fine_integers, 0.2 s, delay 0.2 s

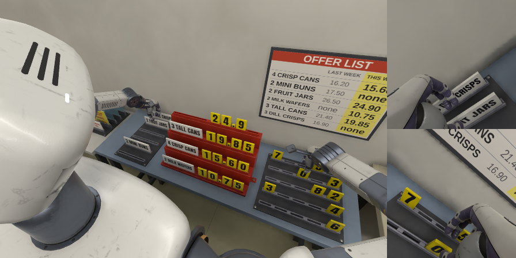R 641 -351 887, 4 0 -100, 100 0 4, 27, tips 15 26 125, 24 67 126, 7 68 125, -10 40 66, -22 39 59. L 691 413 887, 4 0 -100, -100 1 -4, 26, tips 15 -26 124, 23 -67 126, 7 -67 125, -10 -40 66, -21 -39 59. Base. Camera 25 -206 1571, 64 37 -67, 44 -90 -8
64129,-35143,88737,22031,22017,464,2662,1481,2589,12472,2409,6747,12566,669,6755,12535,-995,4025,6580,-2165,3927,5926,69125,41330,88674,-21964,22124,-417,2593,1510,-2631,12435,2343,-6725,12559,695,-6723,12476,-981,-4005,6612,-2112,-3945,5947,0,0,0

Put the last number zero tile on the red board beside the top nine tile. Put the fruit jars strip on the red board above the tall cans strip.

64171,-35082,87600,22042,22000,467,1498,1481,3189,12472,2409,6147,12566,669,6254,12535,-998,4038,6585,-2115,3850,5855,69173,41271,87325,-21964,22123,-416,1575,1510,-3131,12435,2342,-6125,12559,595,-6323,12576,-986,-4004,6590,-2087,-3948,5953,1,-5,0
